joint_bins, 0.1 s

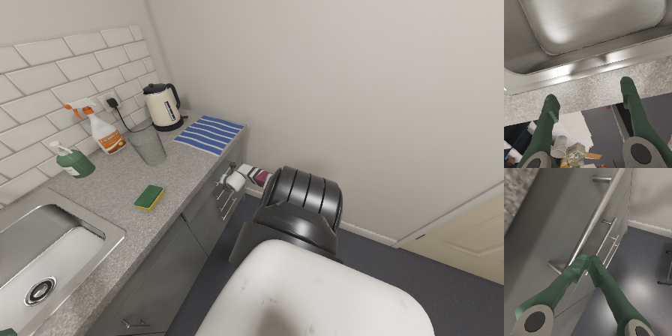R joints 4 40 54 -153 25 -108, 437 -528 786, 57 -39 -73, -82 -25 -51, 0. L joints 52 6 62 11 -111 13, 563 212 978, 0 0 -100, 0 -100 0, 100. Torso joints 844. Camera 83 -74 1492, 27 -63 -73, -92 -40 0

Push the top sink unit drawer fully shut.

133 127 121 130 127 124 1 129 128 127 128 129 128 255 128
